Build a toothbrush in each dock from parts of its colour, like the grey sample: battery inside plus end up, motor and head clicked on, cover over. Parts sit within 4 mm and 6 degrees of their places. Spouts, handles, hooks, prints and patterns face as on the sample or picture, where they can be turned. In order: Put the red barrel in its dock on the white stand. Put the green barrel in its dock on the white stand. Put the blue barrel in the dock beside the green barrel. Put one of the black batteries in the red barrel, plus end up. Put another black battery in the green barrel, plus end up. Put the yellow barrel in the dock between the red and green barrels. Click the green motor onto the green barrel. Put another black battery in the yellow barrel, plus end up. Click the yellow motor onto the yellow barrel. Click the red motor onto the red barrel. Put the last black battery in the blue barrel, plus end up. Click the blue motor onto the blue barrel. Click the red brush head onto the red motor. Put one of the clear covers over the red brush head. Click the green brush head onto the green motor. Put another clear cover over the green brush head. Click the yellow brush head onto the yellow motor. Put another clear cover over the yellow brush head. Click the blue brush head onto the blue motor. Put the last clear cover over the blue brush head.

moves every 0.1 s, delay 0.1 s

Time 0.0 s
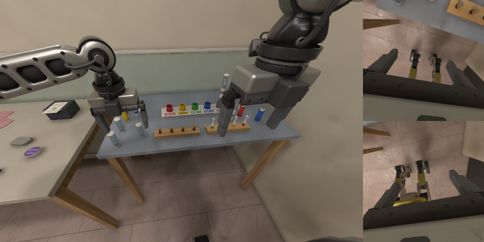C541 R537552298500600500598500518110e603486270 L457574323500600500598500518110e399529281 E489541

hold
R500497500 L500497500
R500491500e500491500 L500491500e500491500
R500483500e500482500 L500483500e500482500
R500477500e500478500 L500477500e500478500
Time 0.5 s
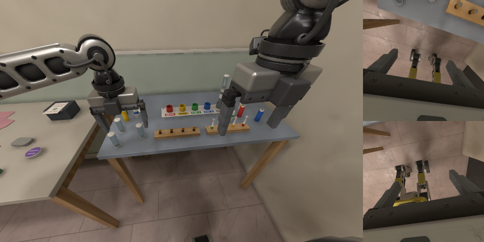C541 R537551298500600500598500518110e603486270 L457573323500600500598500518110e399528281 E489541

R500475500e500478499 L500475500e500478500
R500477500e500479499 L500477500e500478500
R500480500e500480500 L500480500e500479500
R500483500e500481501 L500483500e500481500
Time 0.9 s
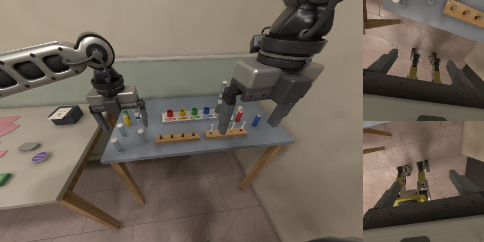C541 R537550298500600500598500518110e603486270 L457572323500600500598500517110e399528281 E489541

R500489500e500484502 L500489500e499486500
hold
hold
hold
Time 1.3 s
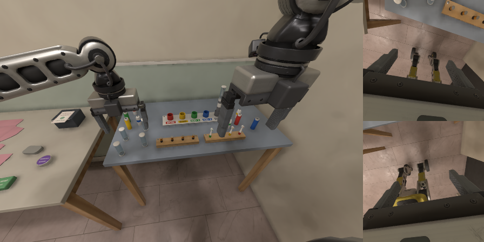C541 R537552298500600500598500518110e603486270 L457574323500600500598500517110e399529281 E489541

hold
hold
hold
R501500501500501500500
R504499502501502500500
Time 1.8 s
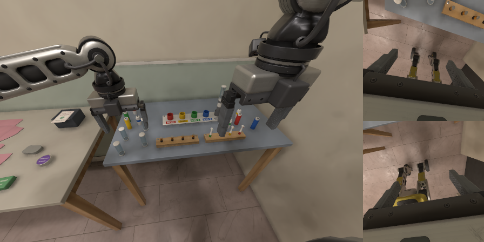C541 R537552298500600500598500517110e603487270 L457574323500600500598500518110e399529281 E489541

R507498503501503501500e505502493
R509497504501504501500e507502491
R511497506502506502500e509504490
R514497507502507502500e512505488
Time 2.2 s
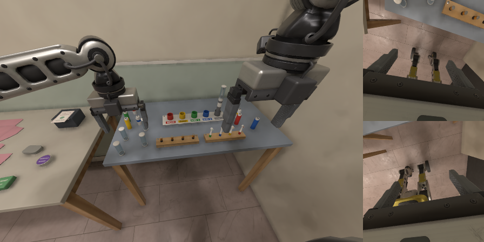C541 R541550300498600502599502511110e606488267 L457574323500600500598500518110e399528281 E489541

R516496507502508503500e513507486
R518496507502509503500e514510484
R520497506502509504500e515512483
R520498506502510505500e516515483
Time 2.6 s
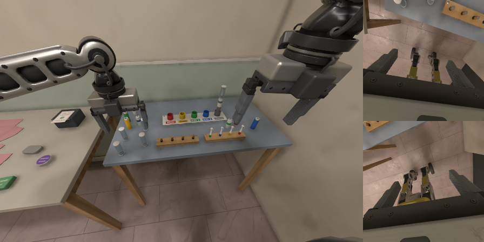C541 R549549303493600506600507498110e613492260 L457574323500600500598500518110e399529281 E489541

R520500505501510505500e516517484
R520502505501509506500e515520485
R518503504500509507500e516523486
R516505503500508507500e515526489
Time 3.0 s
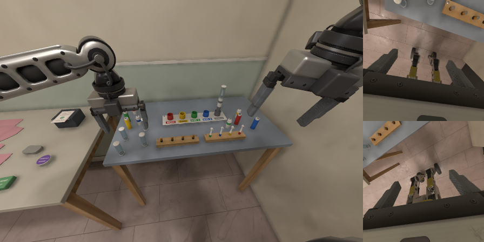C541 R558550305484598508597517483110e620502253 L457574323500600500598500518110e399529281 E489541

R514507503499507507500e515528491
R510509503498506508500e513530495
R506511503498504508500e512532498
R502513503498502508500e509532502
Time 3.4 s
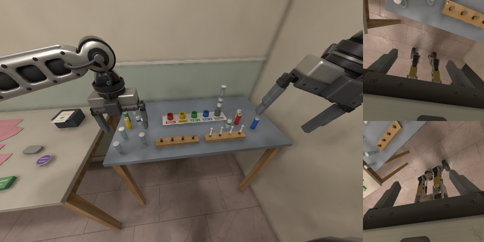C541 R562554307473596508592529474110e626516251 L457574323500600500598500518110e399529281 E489541

R497514503498501508500e506531506
R492514503497499507500e504530511
R488513502497497505500e502529517
R485513503497495504500e498527521
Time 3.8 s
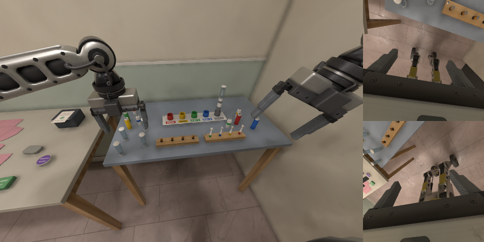C541 R559560308462593504589537474110e628529255 L457574323500600500598500518110e399529281 E489541

R482512503498494503500e496524523
R480511502498493502500
R479509502499492500500
R479508502499491498500e488516531
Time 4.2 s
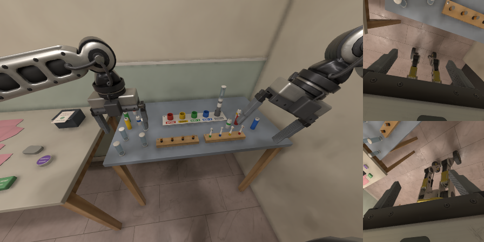C541 R550565309459591497590540483110e624543268 L457574323500600500598500518110e399529281 E489541

R480507502500491497500e490490524
R480506501501491495500e491481523
R482506501501491494500e487487525
R486505501501491493500e487492524
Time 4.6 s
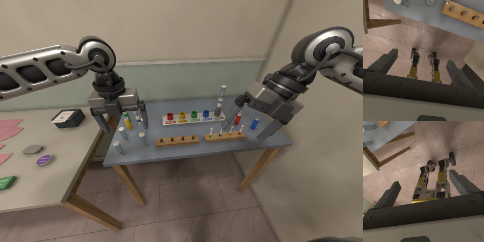C541 R542568310467594492594533496110e619538279 L457574323500600500598500518110e399529281 E489541

R488504501502492492500e486489522 Le500500500
R490503501503493492500e486486519 Le500501500
R492502502503494492500e486486517
R494502502503495491500e487484515
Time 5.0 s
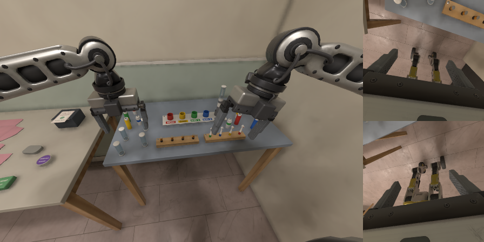C541 R537569311480598493598521508110e613533288 L457574323500600500598500518110e399529281 E489541

R496502503504495491500e488485513
R498501503504496492500e490488510
R500500503503497493500e491486507
R500500503503497494500
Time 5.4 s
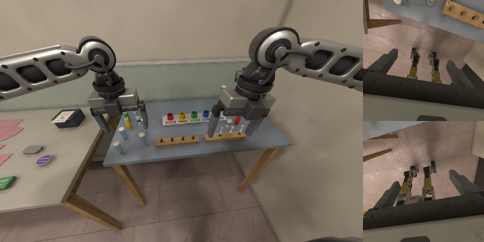C541 R536570312493600497599507515110e608526293 L457574323500600500598500518110e399529281 E489541

R500500502502498495500e494489504
R501500501502499496500
R501499502501499497500
R500500501
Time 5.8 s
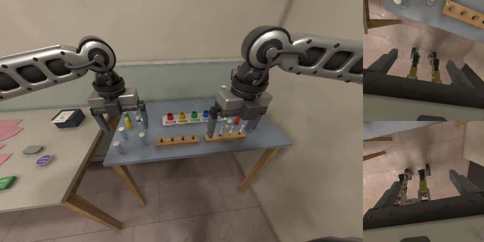C541 R536570313500600500598500517110e606523295 L457574323500600500598500518110e399529281 E489541

hold
hold
R500500500501500500500
hold
B500500499
